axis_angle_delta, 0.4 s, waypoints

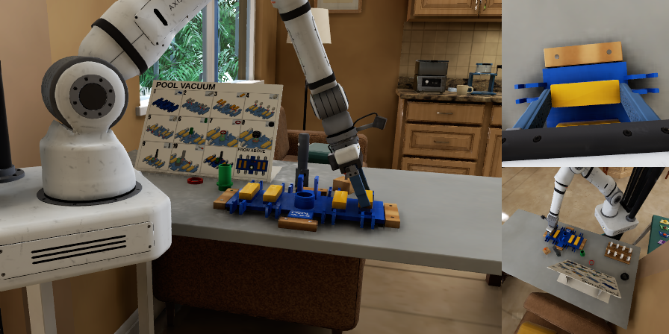R 634 -44 870, 30 -28 -91, -69 -72 0, 87. Base. Camera -60 -752 1169, 48 84 -24, 87 -49 2

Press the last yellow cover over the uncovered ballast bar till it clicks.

position: 0.0 0.0 -1.0; rotation: 1.00 -0.05 0.07 0.1; gripper: 7.6
base: 0.0 0.0 0.0
